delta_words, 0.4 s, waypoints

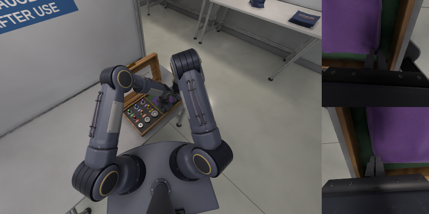R 113 753 500, 0 100 0, -69 0 73, 2. L 22 753 413, 0 100 0, 68 0 -73, 7. Base. Head -9 60. Camera 780, 0 87 50, 100 0 0

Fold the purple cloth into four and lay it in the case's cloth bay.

R left 1 down 1 away 1 tipaway 0 open 20 L tipaway 0 open 15 B500500500
